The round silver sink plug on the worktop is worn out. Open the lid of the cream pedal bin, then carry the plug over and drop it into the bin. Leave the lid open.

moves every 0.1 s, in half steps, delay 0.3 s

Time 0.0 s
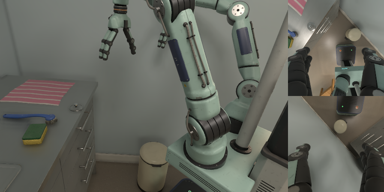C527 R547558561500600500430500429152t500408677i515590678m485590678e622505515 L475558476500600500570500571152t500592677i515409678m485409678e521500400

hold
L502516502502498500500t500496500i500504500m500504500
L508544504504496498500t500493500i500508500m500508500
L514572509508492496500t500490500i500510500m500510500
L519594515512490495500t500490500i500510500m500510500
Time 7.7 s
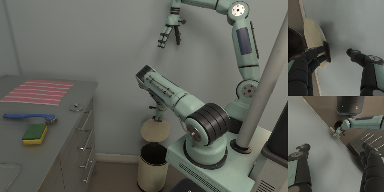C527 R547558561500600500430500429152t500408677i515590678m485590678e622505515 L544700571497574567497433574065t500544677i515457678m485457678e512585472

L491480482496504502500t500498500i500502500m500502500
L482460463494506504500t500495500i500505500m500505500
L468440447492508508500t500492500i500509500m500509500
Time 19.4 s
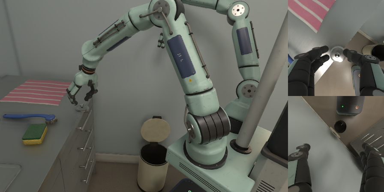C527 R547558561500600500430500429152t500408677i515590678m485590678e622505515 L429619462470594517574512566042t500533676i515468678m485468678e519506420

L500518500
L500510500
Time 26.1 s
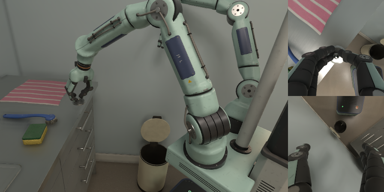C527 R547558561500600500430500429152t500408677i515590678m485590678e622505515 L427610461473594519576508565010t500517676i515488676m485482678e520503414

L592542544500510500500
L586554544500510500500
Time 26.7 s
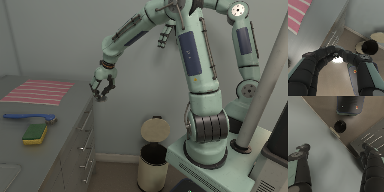C527 R547558561500600500430500429152t500408677i515590678m485590678e622505515 L457616475474594523583509556009t500517676i515490676m485482678e533499417

L566582537502510500500t500491497m500511496
L564584537502510500500
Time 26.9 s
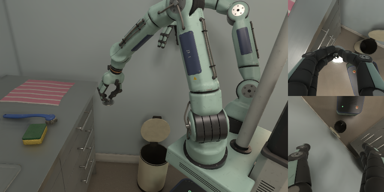C527 R547558561500600500430500429152t500408677i515590678m485590678e622505515 L465624480475594524585509552009t500517676i515490675m485482678e533501421

L562586535502510500500i500502499m500513495
L560586533500512500500
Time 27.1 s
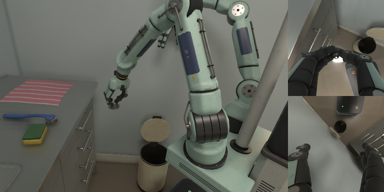C527 R547558561500600500430500429152t500408677i515590678m485590678e622505515 L472633484476594525587509549008t500516676i515490675m485482678e533503427

L560588535502512500500
L560588535502510500500
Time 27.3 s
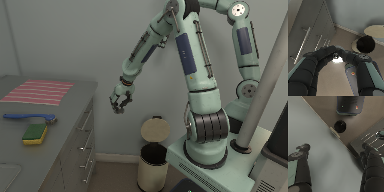C527 R547558561500600500430500429152t500408677i515590678m485590678e622505515 L478642488477594526588509546007t500516676i515491675m485482678e531507433

L558590533502510500500
L556590534502512500500
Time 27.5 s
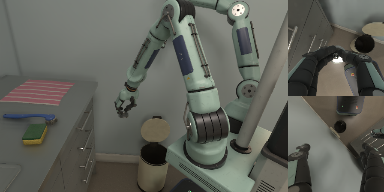C527 R547558561500600500430500429152t500408677i515590678m485590678e622505515 L485651492478594527590510542006t500516676i515492675m485482678e530512440

L556590534502512498500
L556590534502510500500
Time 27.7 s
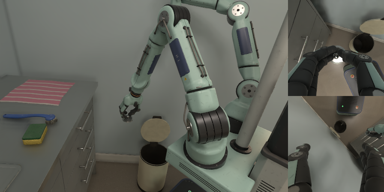C527 R547558561500600500430500429152t500408677i515590678m485590678e622505515 L491661496478593528592510538006t500516676i515492675m485482678e528518447

L556590534502510500500
L555590532502510500500
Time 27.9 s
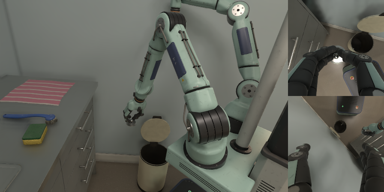C527 R547558561500600500430500429152t500408677i515590678m485590678e622505515 L497671500480593529593510535006t500516676i515492675m485482678e526525453

L553590532502510500500
L556590534502512500500
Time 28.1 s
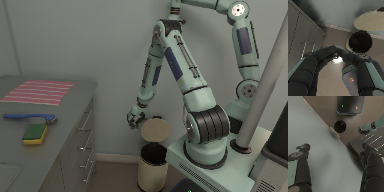C527 R547558561500600500430500429152t500408677i515590678m485590678e622505515 L503681504481593530595510531006t500516676i515492675m485482678e527533460

L556590534502512500500
L554592534502510500500
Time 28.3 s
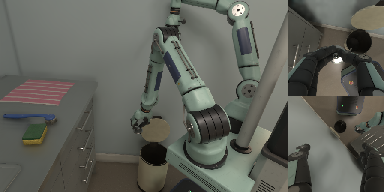C527 R547558561500600500430500429152t500408677i515590678m485590678e622505515 L509691507482593531596509528006t500516676i515492675m485482678e527542466

L553592532502510500500
L555590532502512500500e540590540
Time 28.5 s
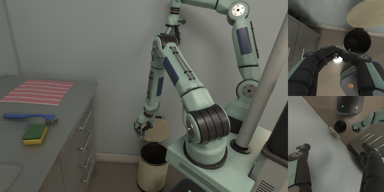C527 R547558561500600500430500429152t500408677i515590678m485590678e622505515 L515701511483593532597509523006t500516676i515492675m485482678e529551472

L553590532502512502500e548590536
L553592532500510502500e541592528
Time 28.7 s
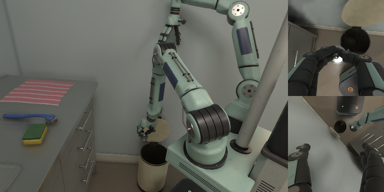C527 R547558561500600500430500429152t500408677i515590678m485590678e622505515 L521711515484593533598509520006t500516676i515492675m485482678e532561477

L553592532500510500500e535592520
L551592532502510500500e541594516
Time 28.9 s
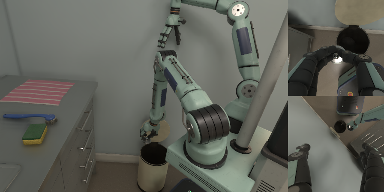C527 R547558561500600500430500429152t500408677i515590678m485590678e622505515 L527721518486593534598509516006t500516676i515492675m485482678e537571481

L549594532502512500500
L545594530502512500500
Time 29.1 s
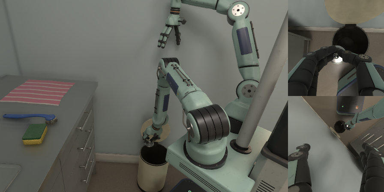C527 R548558561500600500430500429152t500408677i515590678m485590678e622505515 L532731522486593534599510512006t500516676i515492675m485482678e541581483

L537588524502510500500
L527578521502508500500
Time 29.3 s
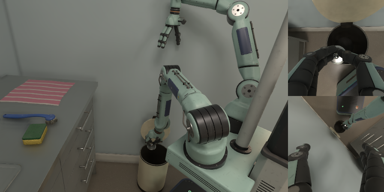C527 R547558561500600500430500429152t500408677i515590678m485590678e622504515 L538741525488593535599510509006t500516676i515492675m485482678e546592485

L515560515502506500500
L506542510
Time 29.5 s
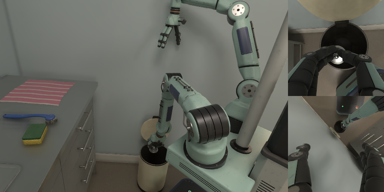C527 R547558561500600500430500429152t500408677i515590678m485590678e622504515 L542751528489593536599510504006t500516676i515492675m485482678e550602485

L502520504
hold
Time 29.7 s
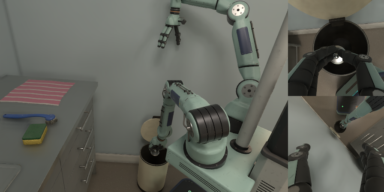C527 R548558561500600500430500429152t500408677i515590678m485590678e622504515 L545759531490593537599510502006t500516676i515492675m485482678e552610483

hold
L498500500500502500500
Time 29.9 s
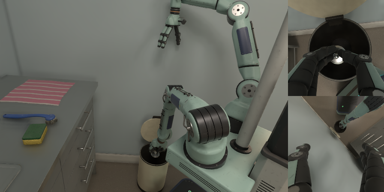C527 R547558561500600500430500429152t500408677i515590678m485590678e622504515 L546763531491592537600510501006t500516676i515492675m485482678e552613483

hold
L500498500t500496499m500507498
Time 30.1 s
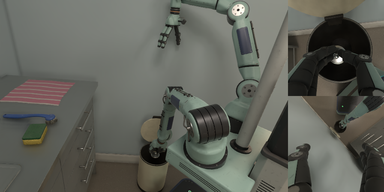C527 R547558561500600500430500429152t500408677i515590678m485590678e622504515 L546763531490592537600510501006t500516676i515492675m485482678e552613483

L500496500t500501500m500501500
L500494500i500499500m500499500
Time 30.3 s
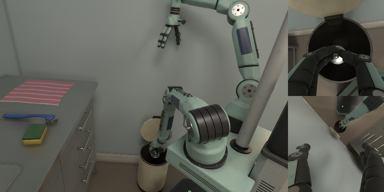C527 R547558561500600500430500429152t500408677i515590678m485590678e622504515 L545763531491592537600510500006t500516676i515492675m485482678e551613483

L500494500
L502480498t500500499i500498500m500499499
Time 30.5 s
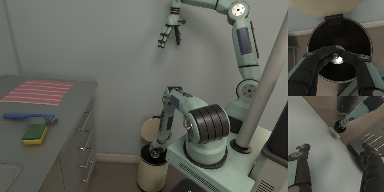C527 R547558561500600500430500429152t500408677i515590678m485590678e622504515 L545763531491592537600510500007t500516676i515492675m485482679e551613483

L502456494t500503500i500494501m500498500
L501428486t500507501i500488503m500495500
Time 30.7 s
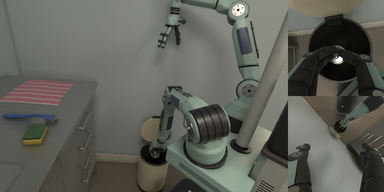C527 R547558561500600500430500429152t500408677i515590678m485590678e622504515 L545763531491592537600510500009t500518676i515492675m485480679e551612483

L503410474t500510501i500485503m500492500
L504402462t500512501i500484502m500490500
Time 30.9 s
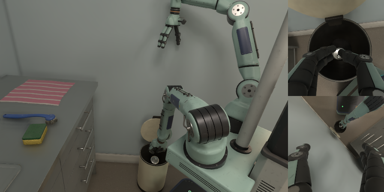C527 R547558561500600500430500429152t500408677i515590678m485590678e622504515 L546760531491592537600510500009t500518676i515491675m485481678e551607484

L506402452t500511500i500486501m500490500e496394500
L510404444e502400496
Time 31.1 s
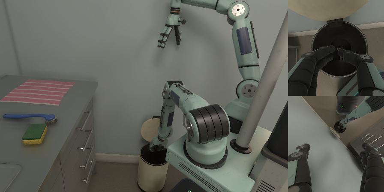C527 R547558561500600500430500429152t500408677i515590678m485590678e622504515 L546751529491592537600510500018t500522676i515484676m485478678e549597485

L509410436i500495500e498406490
L509422438e491418486
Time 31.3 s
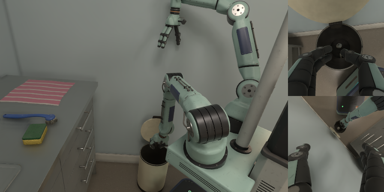C527 R547558561500600500430500429152t500408677i515590678m485590678e622505515 L546741525491592538600510500034t500529677i515475678m485472678e548586485

L508444450i500499500e493442488
L505464468e498464492
